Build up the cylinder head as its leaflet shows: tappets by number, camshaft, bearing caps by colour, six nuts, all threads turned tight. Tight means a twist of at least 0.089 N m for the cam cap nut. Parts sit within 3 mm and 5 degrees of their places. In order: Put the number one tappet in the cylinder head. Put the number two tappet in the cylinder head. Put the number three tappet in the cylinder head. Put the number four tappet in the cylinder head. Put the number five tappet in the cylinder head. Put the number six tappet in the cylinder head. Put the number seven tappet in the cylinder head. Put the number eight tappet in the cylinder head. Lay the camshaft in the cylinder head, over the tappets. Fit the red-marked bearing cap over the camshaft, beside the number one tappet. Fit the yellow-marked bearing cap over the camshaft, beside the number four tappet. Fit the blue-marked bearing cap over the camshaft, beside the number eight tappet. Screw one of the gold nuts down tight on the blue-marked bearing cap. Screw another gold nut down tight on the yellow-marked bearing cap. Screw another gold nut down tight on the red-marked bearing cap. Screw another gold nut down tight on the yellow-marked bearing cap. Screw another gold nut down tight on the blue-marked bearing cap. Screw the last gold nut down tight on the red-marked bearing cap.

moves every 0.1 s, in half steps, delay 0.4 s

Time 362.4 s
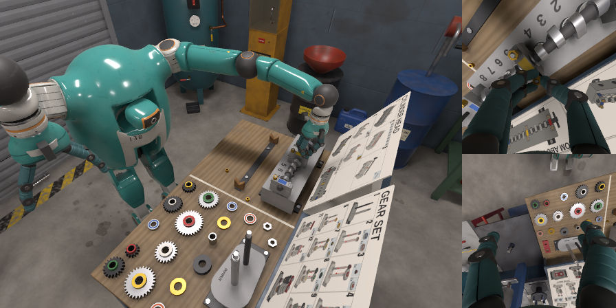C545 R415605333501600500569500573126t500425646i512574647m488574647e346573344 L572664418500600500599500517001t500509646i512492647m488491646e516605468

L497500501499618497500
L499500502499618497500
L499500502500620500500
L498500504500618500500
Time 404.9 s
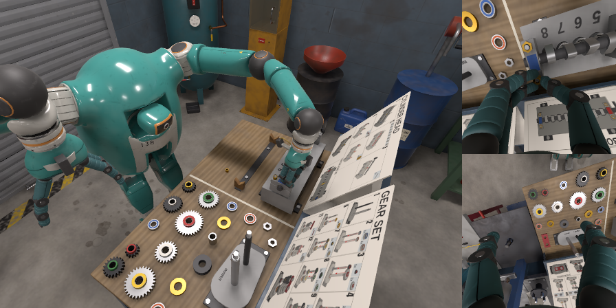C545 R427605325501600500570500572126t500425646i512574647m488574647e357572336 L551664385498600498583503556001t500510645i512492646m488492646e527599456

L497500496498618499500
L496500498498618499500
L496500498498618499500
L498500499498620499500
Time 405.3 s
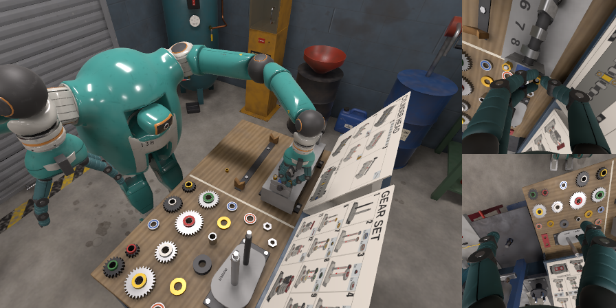C545 R427605325501600500570500572126t500425646i512574647m488574647e358572336 L551664384497600500595503470001t500510645i512492646m488492646e526601454

L497500501498620499500e502496501
L497500501498618499500
L497500501497618501500
L499500502497618501500
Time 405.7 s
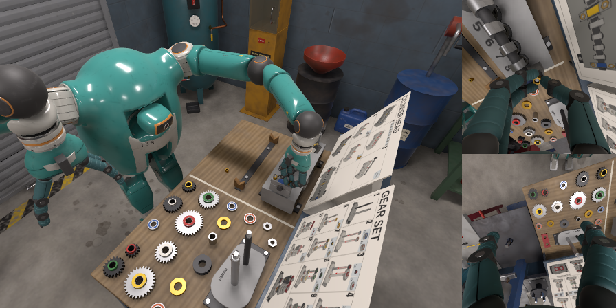C545 R427605325501600500570500572126t500425646i512574647m488574647e357572336 L551664383499600501536502407001t500510645i512491646m488492646e526602453

L499500502497618501500
L499500502497618501500
L501500503498618499500
L501498503498620499500
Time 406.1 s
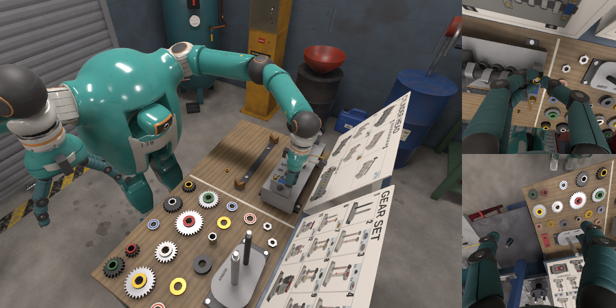C545 R427605325501600500570500572126t500425646i512574647m488574647e358573336 L550664383500600501450501414001t500510645i512491646m488492646e526602453

L501498503499618502500
L501500503499618502500
L502500501499618502500
L504498502497620501500
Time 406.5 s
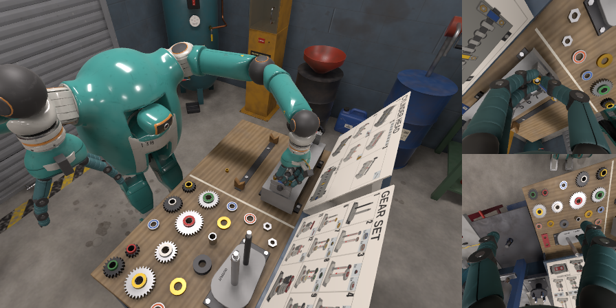C545 R427605325501600500570499572126t500425646i512574647m488574647e357573336 L550664384501600500401501485001t500510645i512492646m488492646e527603455

L504498502498610499500
L502498501500570500500
hold
hold
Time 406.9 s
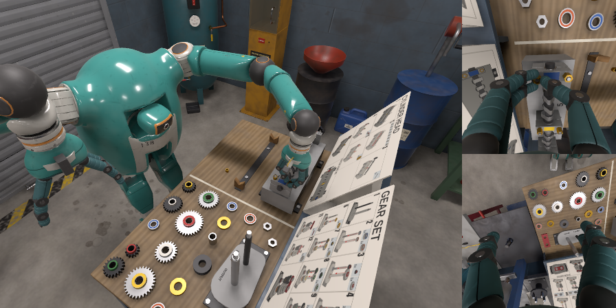C545 R427605325501600500570500572126t500425646i512574647m488574647e358573336 L550664385499600500427499568001t500510645i512492646m488492646e528604455

hold
L499500497500452500500t500496499i500503499m500502500
L499498497501404498500t500501500i500501500m500501500
L499498497501388498500t500501500i500498500m500499500
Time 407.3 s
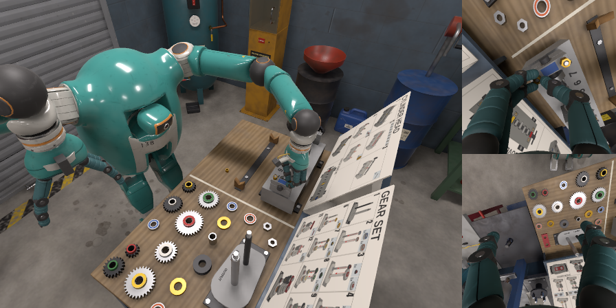C545 R427605325501600500570500572126t500425646i512574647m488574647e358573336 L550664385499600500461499592001t500510645i512492646m488492646e528605456

L499498497502388501500t500502500i500497500m500497500e497488496
L499496497502386501500t500503500i500495500m500496500
L499496497500386500500t500503499i500495500m500496499
L499498497500388500500t500503499i500496500
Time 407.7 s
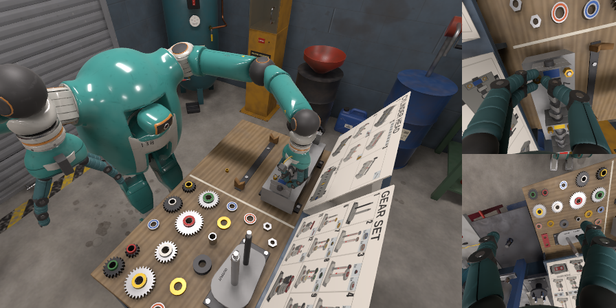C545 R427605325501600500570500572126t500425646i512574647m488574647e357573336 L550664384500600500424500565003t500512646i512491646m488491647e528604456

L501500498502386501500t500501500i500498500
L501500498503386499500i500498500m500498500
L503500499503386499500t500501500m500498501
L503500499500386500500t500501500
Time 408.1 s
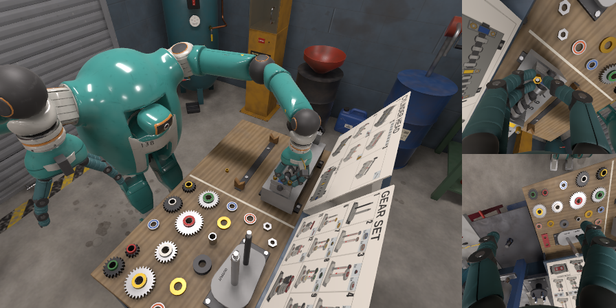C545 R427605325501600500570500572126t500425646i512574647m488574647e358573336 L550663384500600500401500485011t500515645i512487646m488487646e527602455

L503502499500386500500
L503500499503386499500
L503500499503384499500
L502500501502386501500
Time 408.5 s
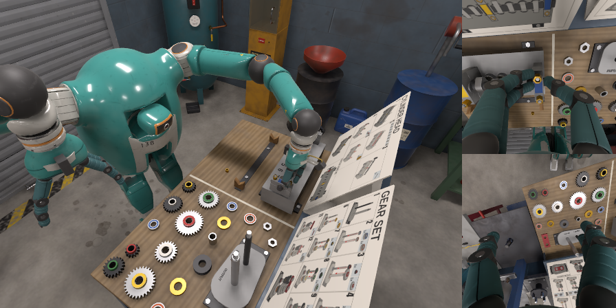C545 R427605325501600500570500572126t500425646i512574647m488574647e358573336 L550663383500600500447500415014t500516645i512485646m488485646e527602454

L501500503500386500500
L503500504501388498500
L502500501503386499500
L502498501502386501500
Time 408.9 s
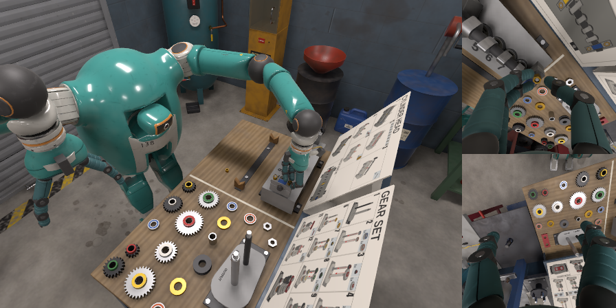C545 R427605325501600500570500572126t500425646i512574647m488574647e358573336 L551663383500600500530501405015t500517645i512484646m488484647e526601454

L499500502500386500500
L498500504500386500500
L498500504502386501500e497486501
L499500502503386499500
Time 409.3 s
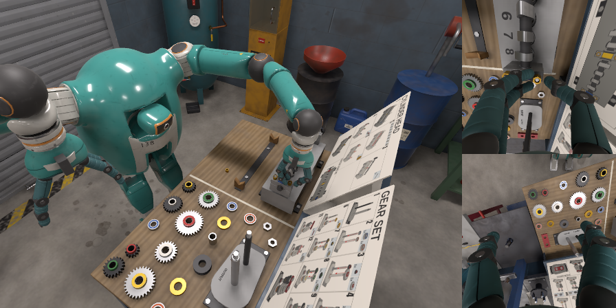C545 R427605325501600500570500572126t500425646i512574647m488574647e358573336 L551663384500600501592500460015t500517645i512484646m488484647e526600454

L499502502503386499500
L497506501502386501500
L499504502500392500500
L499500502500434500500
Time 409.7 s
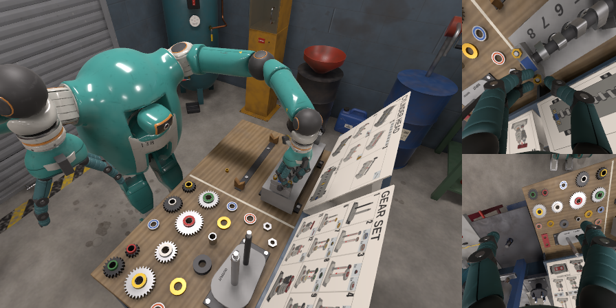C545 R427605325501600500570500572126t500425646i512574647m488574647e357573336 L551663384500600500590500544015t500517645i512484646m488484647e527599455

L499500502500478500500
L500500500500496500500
hold
L500500500500498500500t500497500i500503500m500504500
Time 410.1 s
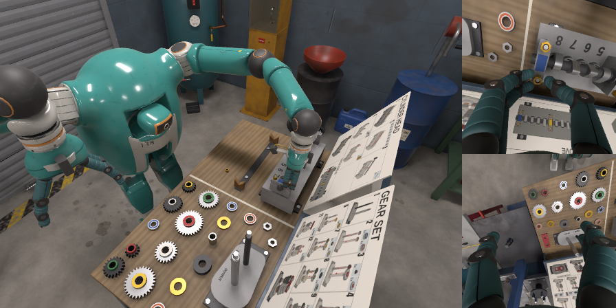C545 R427605325501600500570500572126t500425646i512574647m488574647e358573336 L551664385500600500532500595015t500517645i512484646m488484647e526597455

L500500500500484500500t500496500i500504500m500505500
L500500500500468500500t500496500i500504500m500505500
L500500500500466500500t500496500i500504500m500505500
L500500500500474500500t500496500i500504500m500505500
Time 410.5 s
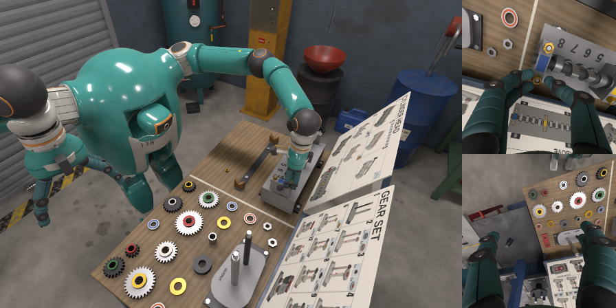C545 R427605325501600500570500572126t500425646i512574647m488574647e358573336 L551664385500600500528500596015t500517645i512484646m488485647e526597455

Lt500496500i500504500m500506500
L500500500500508500500t500501500i500505500m500501499
L500500500500552500500i500505500m500500499
L502500501500596500500t500498499i500501499m500503499
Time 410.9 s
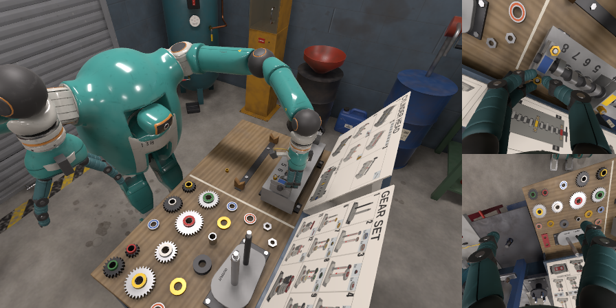C545 R427605325501600500570500572126t500425646i512574647m488574647e357573336 L551664385500600500507500600006t500512645i512489646m488490647e526596455

L502500501500614500500t500494498i500502498m500505499
L503500499498618499500t500491497i500505497m500507498
L501500498498620499500t500490496i500508497m500508497
L501500498500620500500
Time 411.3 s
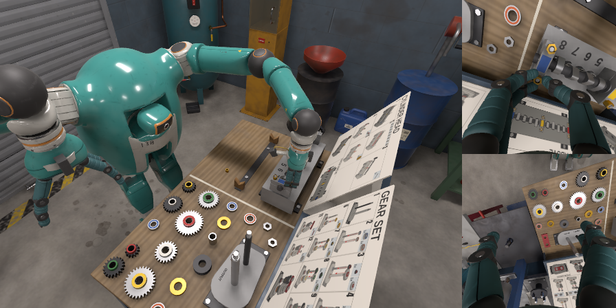C545 R427605325501600500570500572126t500425646i512574647m488574647e357573336 L551664385500600500530500595004t500513646i512491647m488491647e526597455

L501500498500618500500m500508497
L501500498499618502500
L501500498497620501500
L499500497498620499500
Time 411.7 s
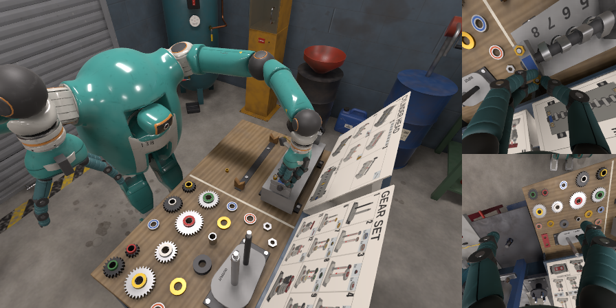C545 R427605325501600500570500572126t500425646i512574647m488574647e358573336 L551664384500600500593500536001t500510645i512491646m488493647e527599455

L498500499498618499500
L498500499500618500500
L498500499500618500500
L498500499498618499500
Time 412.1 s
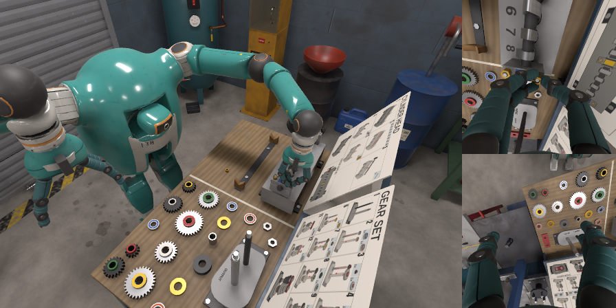C545 R427605325501600500570500572126t500425646i512574647m488574647e357572336 L551664384500600500586500449001t500510645i512492647m488493647e527601454

L499500502497618501500
L499500502497620501500
L499500502500620500500
L499500502500618500500
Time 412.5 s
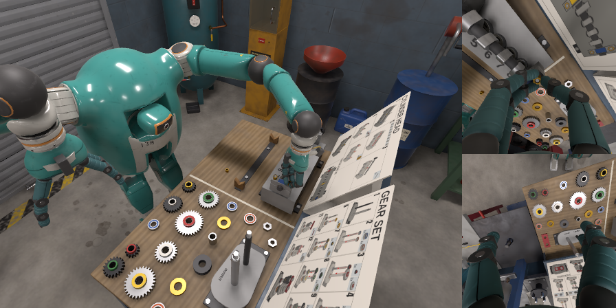C545 R427605325501600500570499572126t500425646i512574647m488574647e357573336 L550664383500600501515501401001t500510645i512492647m488493647e526602454

L499500502498618499500e503496504
L499500502497618501500
L501500503499618502500
L501500503500618500500
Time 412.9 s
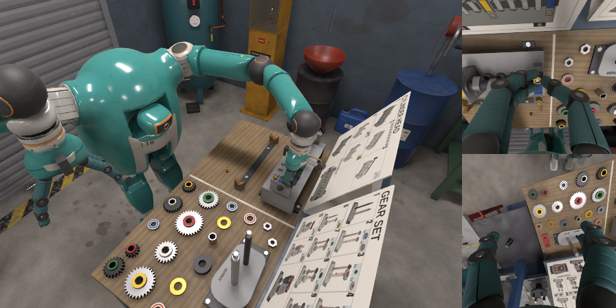C545 R427605325501600500570499572126t500425646i512574647m488574647e357573336 L550664384500600501431500427001t500511645i512492646m488493647e527603454

L501500503498620499500
L501500503497618501500
L501500503499620502500
L502500501500612500500
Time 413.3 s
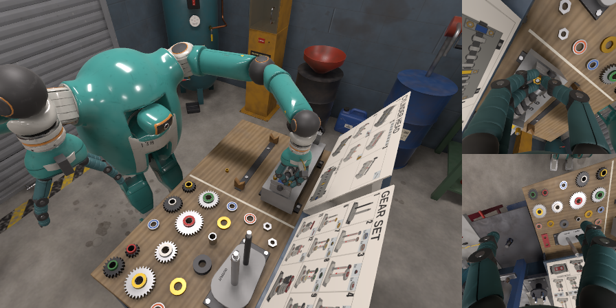C545 R427605325501600500570500572126t500425646i512574647m488574647e358573336 L550664384500600501400500508001t500511645i512492646m488493647e527603455

L502500501500570500500
hold
hold
L500500500500500500500
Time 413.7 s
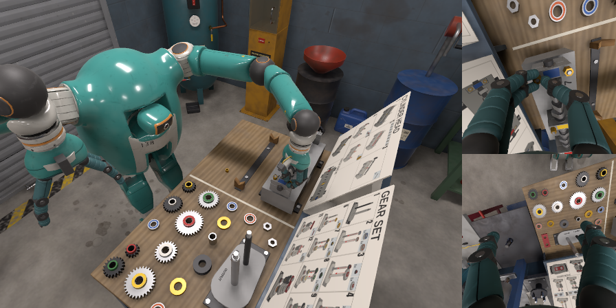C545 R427605325501600500570500572126t500425646i512574647m488574647e358573336 L550664385500600500443500582001t500511645i512492647m488493647e528604456

L500500500500492500500t500493497i500505498m500505498
L500500500500452500500t500498499i500502499m500502499
L498500499500410500500t500501500i500499500m500499500
L499498497500390500500t500502500i500498500m500498500
L499496497502386501500t500503500i500496500m500497500
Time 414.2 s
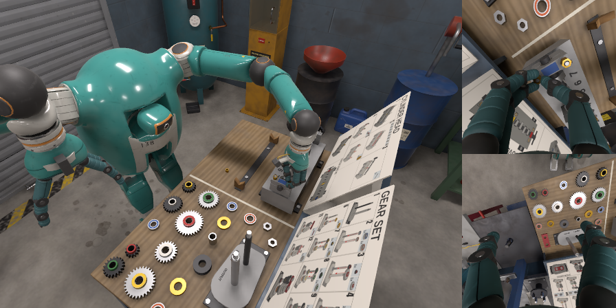C545 R427605325501600500570500572126t500425646i512574647m488574647e358573336 L550664385500600500461500592001t500511645i512492647m488493647e528604456

L499496497502386501500t500504500i500495500m500496500
L499496497501386498500t500506500i500493500m500492499
L499498497501386498500t500504500e497488496
L501500498502386501500t500501500i500497500m500496500
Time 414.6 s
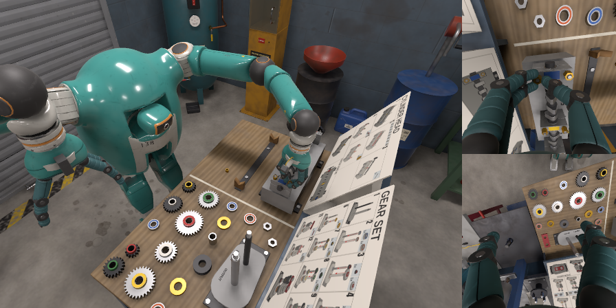C545 R427605325501600500570500572126t500425646i512574647m488574647e358573336 L550664384500600500418500557004t500513646i512491647m488491647e528604456

L501500498502386501500m500499500
L501502498500386500500
L504500497501386498500
L503498499503388499500
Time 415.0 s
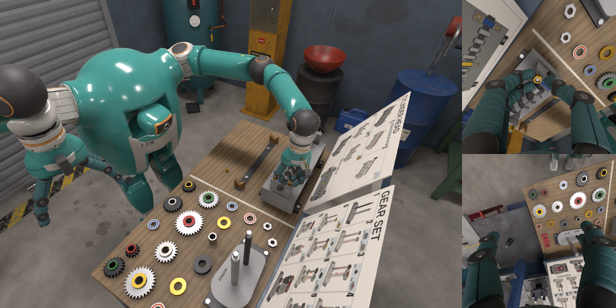C545 R427605325501600500570500572126t500425646i512574647m488574647e358573336 L550663384500600500403500474016t500518646i512484647m488485647e527603455

L503498499500388500500
L504500502500386500500
L504502502502384501500
L502500501502386501500
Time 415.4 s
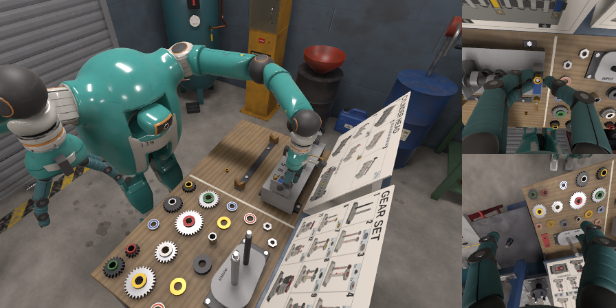C545 R427605325501600500570500572126t500425646i512574647m488574647e358573336 L550663384500600500457500410017t500518646i512484647m488483647e527602454

L502500501501386498500
L501500503501386498500
L501500503502388501500
L501500503502386501500
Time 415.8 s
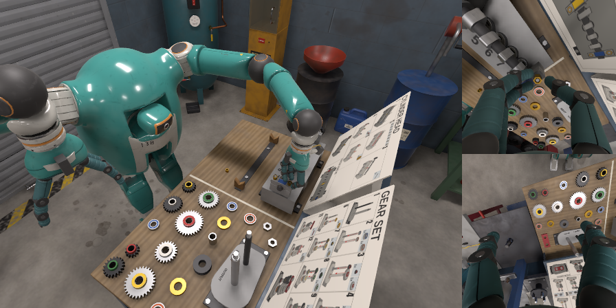C545 R427605325501600500570500572126t500425646i512574647m488574647e357572336 L551663384500600500540500408017t500517646i512484647m488483647e526601454

L499500502502386501500e499486502
L498500504500386500500
L498500504501386498500
L497500501502386501500
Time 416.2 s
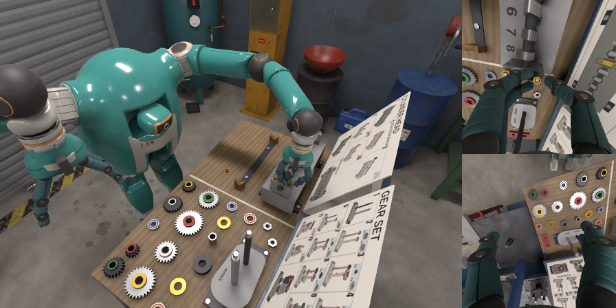C545 R427605325501600500570500572126t500425646i512574647m488574647e357572336 L551663384500600500595500470017t500517646i512484647m488483647e527600454

L497504501502386501500
L497506501502394501500
L500502500500434500500
L500500500500476500500
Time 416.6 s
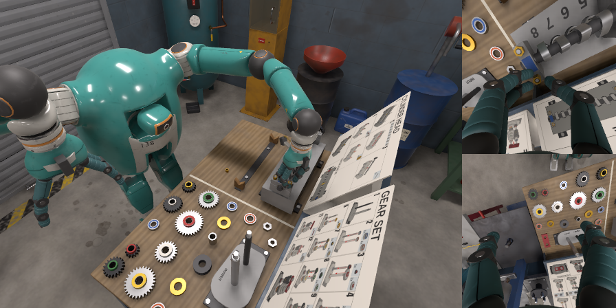C545 R427605325501600500570500572126t500425646i512574647m488574647e358573336 L551663385500600500585500553017t500517646i512484647m488483647e527598455

hold
hold
L500500500500484500500t500495500i500504500m500504500
L502500501501468498500i500505500m500505500
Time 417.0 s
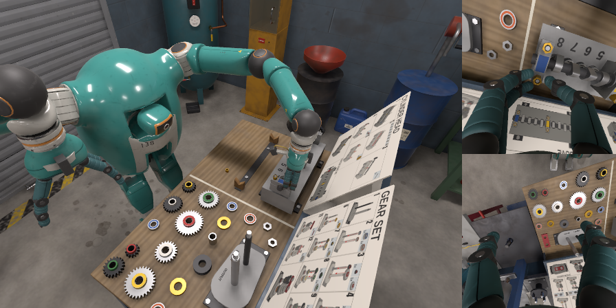C545 R427605325501600500570500572126t500425646i512574647m488574647e358573336 L551664385500600500529500596017t500517646i512484647m488483647e526597455

L501498503501468498500t500494500i500505500m500505500
L499500502500474500500t500495500i500505500m500505500
L500500500t500495500i500505500m500505500
L500500500500508500500t500499500i500506500m500505500
